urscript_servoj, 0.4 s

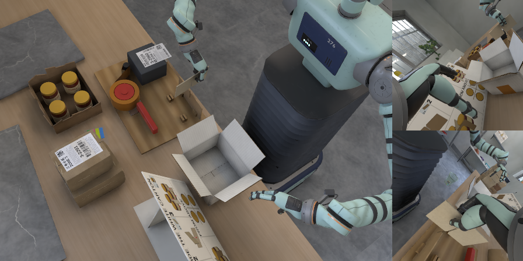R joints 45 72 -40 115 127 -77 -28, 406 -206 167, 0 1 -100, -2 100 1, 0, tips 12 33 104, 19 42 105, 3 43 105. L joints 28 61 -4 98 122 -70 -23, 524 291 237, 24 -35 -91, -51 75 -42, 81, tips 13 10 103, 18 -89 104, 3 -89 105. Torso joints 237. Base. Camera 955 411 1282, -33 -35 -88, -82 57 8
servoj([0.7864, 1.2556, -0.6970, 2.0016, 2.2138, -1.3403, -0.4807]) # right
rq_move(255) # right
set_thumb([0.012, 0.033, 0.104]) # right
set_index([0.019, 0.042, 0.105]) # right
set_middle([0.003, 0.043, 0.105]) # right
servoj([0.4852, 1.0570, -0.0642, 1.7085, 2.1377, -1.2256, -0.3962]) # left
rq_move(0) # left
set_thumb([0.013, 0.010, 0.103]) # left
set_index([0.018, -0.089, 0.104]) # left
set_middle([0.003, -0.089, 0.105]) # left
set_torso([0.237])
set_base([0.000, 0.000, 0.0000])

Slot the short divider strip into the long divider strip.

servoj([0.7773, 1.2433, -0.7041, 1.9916, 2.2048, -1.3428, -0.4964]) # right
set_thumb([0.015, 0.052, 0.095]) # right
set_index([0.016, 0.031, 0.101]) # right
set_middle([0.004, 0.036, 0.101]) # right
set_base([0.000, 0.000, -0.0001])
